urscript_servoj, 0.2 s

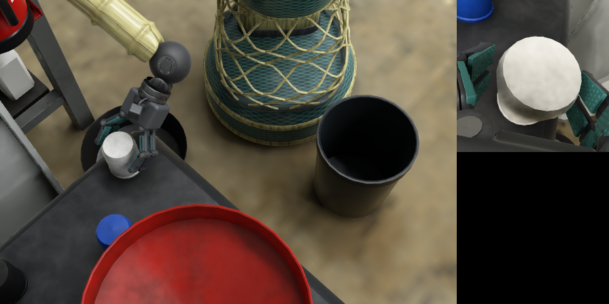R joints 143 54 33 127 57 81 113, 704 -407 816, 57 -53 -63, -68 -74 0, 92. Torso joints 356. Camera 1280 -143 1945, -45 -2 -89, 1 100 -4
servoj([2.5014, 0.9364, 0.5826, 2.2245, 0.9983, 1.4107, 1.9697])
rq_move(46)
set_torso([0.356])

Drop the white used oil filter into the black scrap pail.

servoj([2.5027, 0.9377, 0.5823, 2.2238, 0.9991, 1.4100, 1.9677])
rq_move(136)
